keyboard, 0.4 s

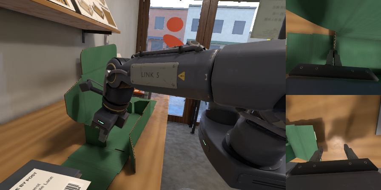R 48 254 823, -7 97 -24, 28 25 93, 70. L -97 260 407, -27 93 26, 30 -17 94, 3. Base. Camera 1125, 2 28 96, 100 -9 0

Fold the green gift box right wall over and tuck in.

R> a4 s13 k1 L> s1 x3
